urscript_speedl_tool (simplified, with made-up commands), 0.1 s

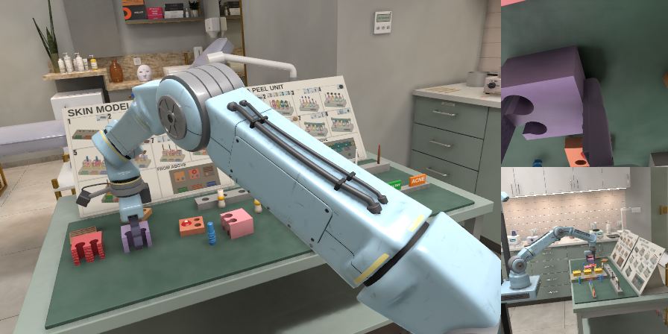R -280 376 685, 0 100 0, -36 0 93, 53. Camera 409, -2 34 94, 100 7 0

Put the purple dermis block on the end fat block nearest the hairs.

speedl(in_tool([-0.041, -0.007, -0.100, 0.00, 0.00, -0.35]), a=5)
rq_move(102)
